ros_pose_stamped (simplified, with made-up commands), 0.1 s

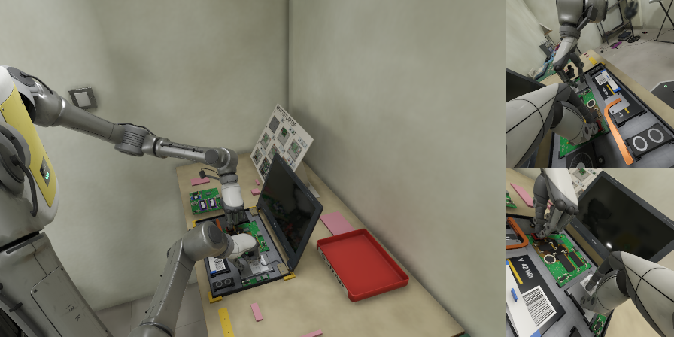R 518 -149 878, 10 2 -100, 98 17 10, 4, tips 16 36 134, 17 66 136, 7 47 80, -11 43 71. L 554 26 882, -9 -1 -100, 19 98 -3, 0, tips 17 -42 133, 18 -58 134, 7 -48 69, -11 -47 60. Base. Camera 248 -741 1602, 40 76 -52, 86 -50 -6
right_pose: {position: {x: 0.5182, y: -0.1492, z: 0.8784}, orientation: {x: 0.641, y: 0.766, z: 0.039, w: 0.031}}
right_gripper: {position: 0.0044}
right_thumb: {thumb_x: 0.0161, thumb_y: 0.0359, thumb_z: 0.1342}
right_index: {index_x: 0.0170, index_y: 0.0659, index_z: 0.1355}
right_middle: {middle_x: 0.0071, middle_y: 0.0472, middle_z: 0.0804}
right_ring: {ring_x: -0.0110, ring_y: 0.0435, ring_z: 0.0715}
left_pose: {position: {x: 0.5536, y: 0.0258, z: 0.8823}, orientation: {x: -0.094, y: -0.994, z: 0.010, w: 0.045}}
left_gripper: {position: 0.0000}
left_thumb: {thumb_x: 0.0173, thumb_y: -0.0423, thumb_z: 0.1330}
left_index: {index_x: 0.0181, index_y: -0.0582, index_z: 0.1343}
left_middle: {middle_x: 0.0073, middle_y: -0.0482, middle_z: 0.0685}
left_ring: {ring_x: -0.0114, ring_y: -0.0468, ring_z: 0.0603}
base: {forward: 0.0000, left: 0.0000, turn_left: 0.000}

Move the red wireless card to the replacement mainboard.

right_pose: {position: {x: 0.5169, y: -0.1497, z: 0.8684}, orientation: {x: 0.642, y: 0.765, z: 0.039, w: 0.032}}
right_gripper: {position: 0.0138}
right_thumb: {thumb_x: 0.0141, thumb_y: 0.0259, thumb_z: 0.1362}
right_index: {index_x: 0.0168, index_y: 0.0662, index_z: 0.1358}
right_middle: {middle_x: 0.0071, middle_y: 0.0472, middle_z: 0.0805}
right_ring: {ring_x: -0.0110, ring_y: 0.0435, ring_z: 0.0716}
left_pose: {position: {x: 0.5545, y: 0.0260, z: 0.8826}, orientation: {x: -0.094, y: -0.994, z: 0.010, w: 0.046}}
left_thumb: {thumb_x: 0.0213, thumb_y: -0.0772, thumb_z: 0.1136}
left_index: {index_x: 0.0250, index_y: -0.0254, index_z: 0.1139}
left_middle: {middle_x: 0.0073, middle_y: -0.0492, middle_z: 0.0675}
left_ring: {ring_x: -0.0114, ring_y: -0.0470, ring_z: 0.0603}
